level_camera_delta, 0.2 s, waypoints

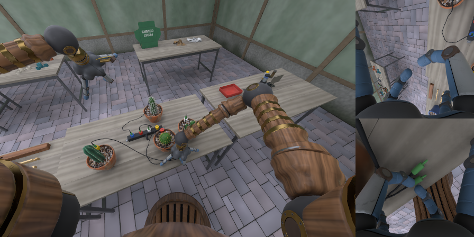R 21 873 334, -1 100 0, 37 0 -93, 6, tips 0 -13 163, 143 0 160, 0 13 162, -144 0 159. L -424 370 600, -17 81 56, 86 39 -31, 25, tips 0 22 163, 144 0 159, 0 -23 163, -140 0 163. Base. Camera 887, 0 77 63, 100 0 0

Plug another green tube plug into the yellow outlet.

R500504500500500500501t500500500i504500497m500501501r498500498 L500500500500500500501t500500500i502500498m500500500r495500495 B500500500
